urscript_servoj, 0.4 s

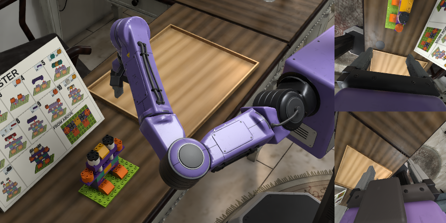R joints 135 30 46 60 91 118 -172, 594 -303 301, 0 0 -100, -52 -85 0, 94. L joints 143 89 60 113 -22 -145 7, 392 427 222, -1 0 -100, 97 24 0, 94. Torso joints 641. Camera -311 977 1069, 51 -49 -71, -69 -73 0
servoj([2.3479, 0.5292, 0.8013, 1.0411, 1.5821, 2.0556, -2.9985]) # right
rq_move(0) # right
servoj([2.5020, 1.5509, 1.0426, 1.9717, -0.3895, -2.5231, 0.1207]) # left
rq_move(1) # left
set_torso([0.641])

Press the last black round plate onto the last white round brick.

halt
